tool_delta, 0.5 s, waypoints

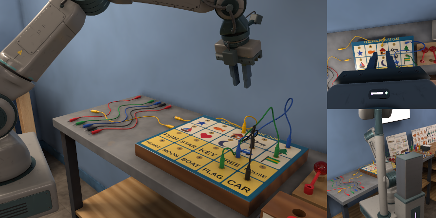R 217 195 759, 27 93 26, 69 1 -73, 25. Base. Camera 1222, 0 34 94, 100 0 0

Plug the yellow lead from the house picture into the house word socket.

R513400508490462551499 B500500500
